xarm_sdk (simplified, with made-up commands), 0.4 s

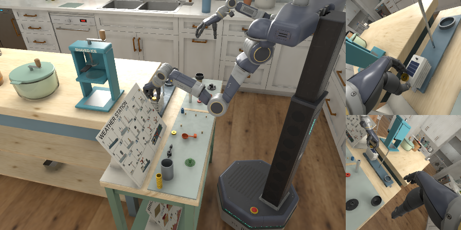R 583 -116 1118, 10 14 -99, 57 80 17, 96, tips 15 -12 123, 21 106 124, 4 106 125, -13 107 122, -28 104 102. L 552 383 917, -1 0 -100, -100 3 1, 31, tips 16 -25 124, 24 -70 125, 6 -70 125, -10 -42 59, -21 -40 54. Base. Camera -356 1167 1705, 56 -57 -61, -73 -69 -2
right.set_servo_cartesian([583.5, -115.9, 1118.1, 170.1, 0.1, 144.8])
right.set_gripper_position(850)
right.move_thumb(14.9, -12.0, 123.1)
right.move_index(21.1, 105.7, 124.2)
right.move_middle(3.9, 106.3, 125.3)
right.move_ring(-12.5, 106.7, 121.6)
right.move_little(-28.1, 104.4, 102.2)
left.set_servo_cartesian([551.9, 383.1, 916.6, 179.5, 0.0, -91.8])
left.set_gripper_position(273)
left.move_thumb(15.7, -24.5, 124.5)
left.move_index(24.2, -70.3, 125.2)
left.move_middle(6.5, -70.4, 125.2)
left.move_ring(-9.6, -41.7, 59.5)
left.move_little(-21.4, -39.9, 54.3)
base.move(0.0, 0.0, 0.0)

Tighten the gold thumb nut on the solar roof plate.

right.set_servo_cartesian([584.4, -115.9, 1117.5, 170.1, 0.1, 144.8])
left.set_servo_cartesian([552.9, 382.1, 915.9, 179.9, 0.3, -41.5])
left.set_gripper_position(276)
left.move_thumb(15.1, -24.0, 124.5)
left.move_index(23.3, -70.2, 125.2)
left.move_middle(6.5, -69.5, 125.2)
left.move_ring(-10.6, -41.7, 63.3)
left.move_little(-21.5, -39.9, 57.1)
base.move(-0.1, 0.0, 0.0)
